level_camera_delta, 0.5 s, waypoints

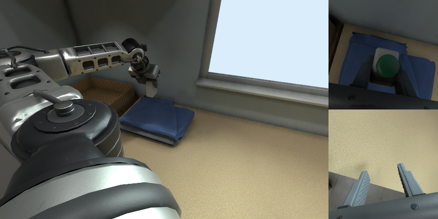R 413 277 -1, 29 89 36, 91 -38 19, 50. L -57 302 610, 21 82 53, 93 0 -36, 34. Base. Head 62 36. Camera 480, 0 59 81, 100 0 0

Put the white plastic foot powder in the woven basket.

R500500500 L323506583500462500497 B500500500 E499500
